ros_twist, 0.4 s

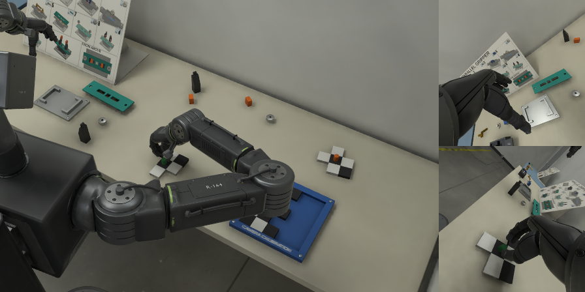R 427 -104 46, 1 0 -100, 30 95 0, 20, tips 13 23 104, 20 55 105, 5 56 105, -8 34 55, -18 33 50. L 497 275 257, 0 0 -100, -100 0 0, 81, tips 13 10 103, 18 -89 104, 3 -90 105, -11 -90 102, -24 -88 86. Base. Camera -346 -572 1110, 61 24 -75, 37 -93 0

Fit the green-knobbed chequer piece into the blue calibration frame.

right_twist: {linear: {x: 0.001, y: 0.000, z: -0.036}, angular: {x: 0.00, y: 0.00, z: 0.00}}
right_gripper: {position: 0.012}
right_thumb: {thumb_x: 0.002, thumb_y: 0.014, thumb_z: 0.000}
right_index: {index_x: 0.000, index_y: -0.010, index_z: 0.000}
right_middle: {middle_x: 0.000, middle_y: -0.014, middle_z: 0.000}
right_ring: {ring_x: 0.000, ring_y: 0.000, ring_z: 0.000}
right_little: {little_x: 0.000, little_y: 0.000, little_z: 0.000}
left_twist: {linear: {x: 0.000, y: 0.000, z: 0.000}, angular: {x: 0.00, y: 0.00, z: 0.00}}
left_gripper: {position: 0.081}
left_thumb: {thumb_x: 0.000, thumb_y: 0.000, thumb_z: 0.000}
left_index: {index_x: 0.000, index_y: 0.000, index_z: 0.000}
left_middle: {middle_x: 0.000, middle_y: 0.000, middle_z: 0.000}
left_ring: {ring_x: 0.000, ring_y: 0.000, ring_z: 0.000}
left_little: {little_x: 0.000, little_y: 0.000, little_z: 0.000}
cmd_vel: {linear: {x: 0.000, y: 0.000}, angular: {z: 0.000}}
